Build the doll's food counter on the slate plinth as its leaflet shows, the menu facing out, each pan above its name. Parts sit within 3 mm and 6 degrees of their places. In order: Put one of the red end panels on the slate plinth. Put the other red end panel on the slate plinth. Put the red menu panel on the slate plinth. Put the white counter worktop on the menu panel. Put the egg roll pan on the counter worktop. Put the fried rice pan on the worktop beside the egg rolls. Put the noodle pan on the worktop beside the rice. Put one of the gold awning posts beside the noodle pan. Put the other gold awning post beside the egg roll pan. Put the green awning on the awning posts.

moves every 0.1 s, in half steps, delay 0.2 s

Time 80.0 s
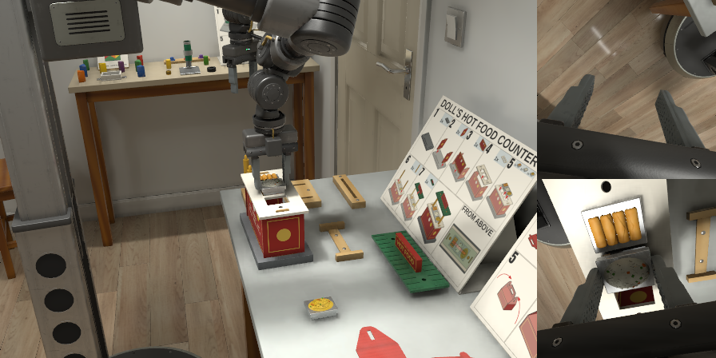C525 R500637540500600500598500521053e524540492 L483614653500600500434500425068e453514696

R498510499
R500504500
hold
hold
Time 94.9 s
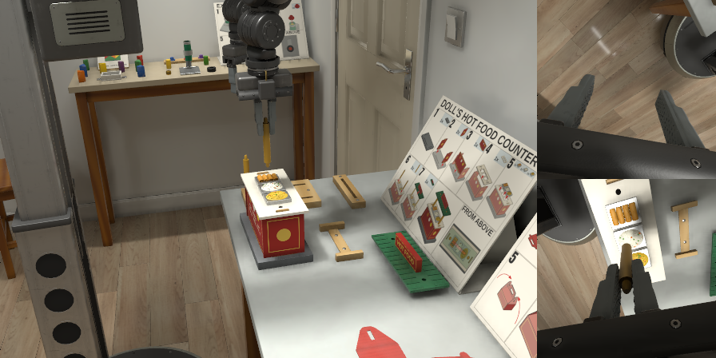C525 R499607538500600500599500517014e529510497 L483614653500600500434500425068e453514696

R518546431
R511548459
R505540485
R501522498
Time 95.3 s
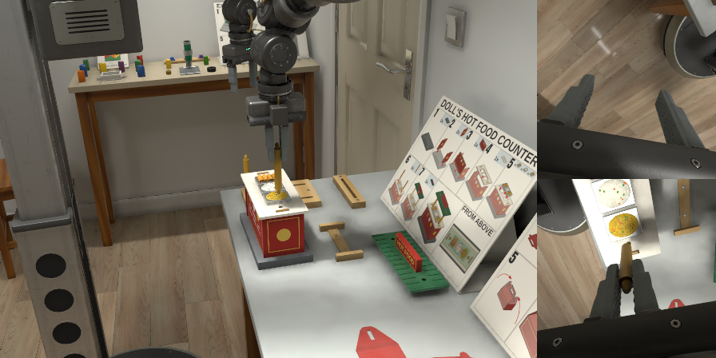C525 R504616520500600500599500517014e528518473 L483614653500600500434500425068e453514696

R500506500
hold
R498500499
hold
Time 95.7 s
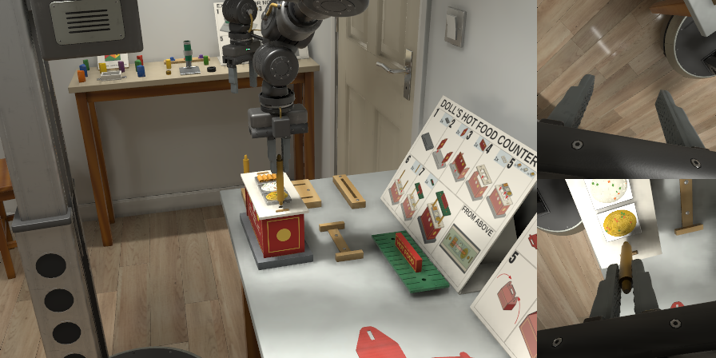C525 R504619520500600500599500517014e528521472 L483614653500600500434500425068e453514696

R500502500
R499504502
R499508502
R500510500
